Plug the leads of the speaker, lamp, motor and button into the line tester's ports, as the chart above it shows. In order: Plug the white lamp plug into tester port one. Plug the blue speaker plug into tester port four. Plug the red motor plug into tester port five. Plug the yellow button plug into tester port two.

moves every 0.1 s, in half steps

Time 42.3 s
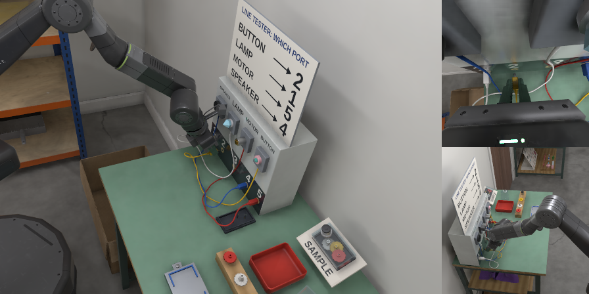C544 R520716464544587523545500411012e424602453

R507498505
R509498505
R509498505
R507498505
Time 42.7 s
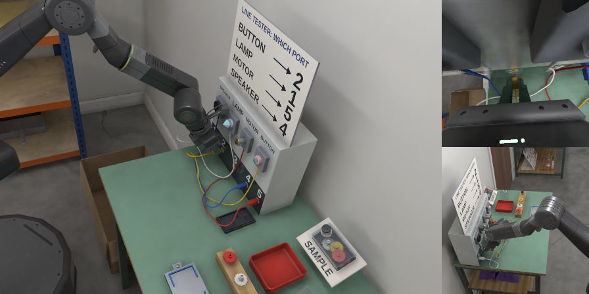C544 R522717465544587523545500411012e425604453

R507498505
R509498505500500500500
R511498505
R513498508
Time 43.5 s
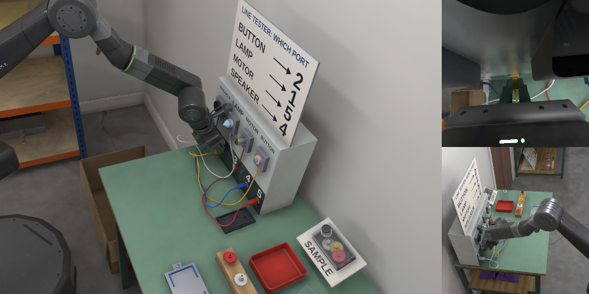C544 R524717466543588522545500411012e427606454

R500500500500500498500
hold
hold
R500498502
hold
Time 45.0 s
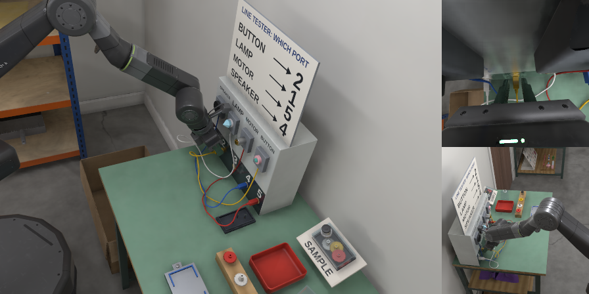C544 R523717466545587522545499411026e426605454

hold
hold
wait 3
R498496498
hold
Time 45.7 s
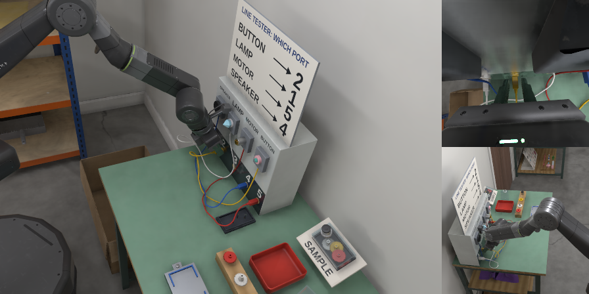C544 R523717466545587522545500411026e426605454

hold
hold
R490490497
R483482492
R471468486
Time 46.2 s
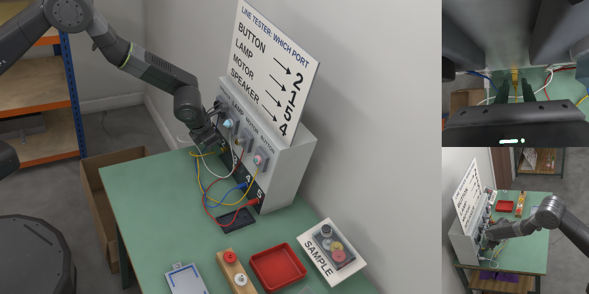C544 R521714465545587522545499411026e425603453

R462456479500500500540
R448446467500500500540
R437446456500500500540
R432452445502500498540
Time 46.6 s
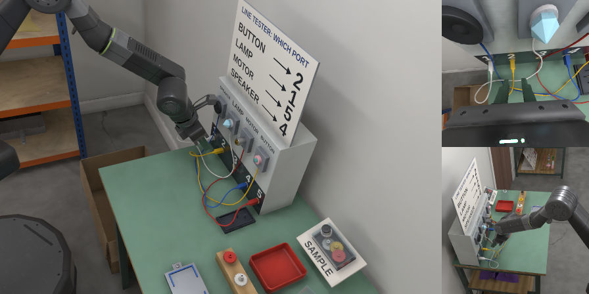C544 R510704457545586522545499411031e416591449

R433462441502500498540
R438472446500500500540
R449478453500500500540
R466486467500500500540
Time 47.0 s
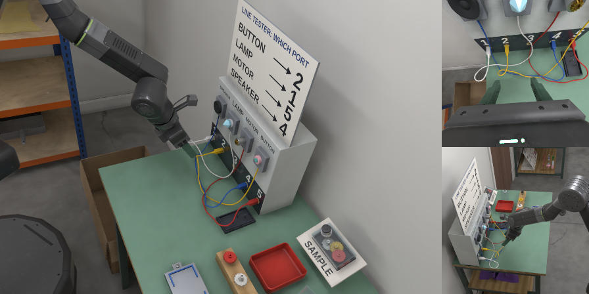C544 R498698446546586523545500411076e407581442

R478492479500500500540
R489496493500500500523
hold
R498498500
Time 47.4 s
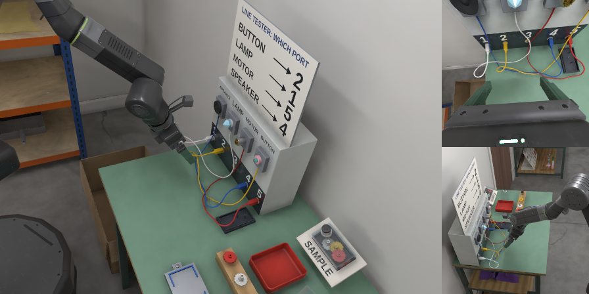C544 R496698445546586523545500411106e406579440

hold
hold
hold
hold
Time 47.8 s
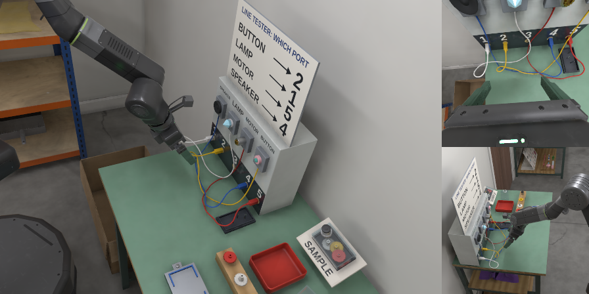C544 R496698445546586523545500411110e406579440

hold
hold
hold
hold
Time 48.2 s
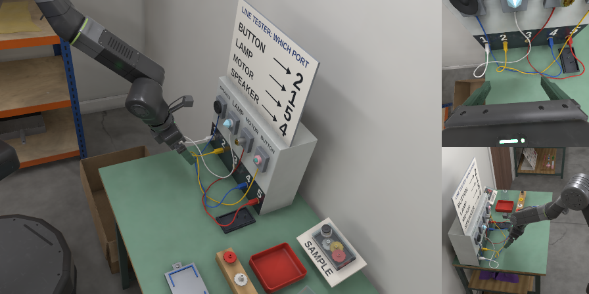C544 R496698445546586523545500411110e406579440

done
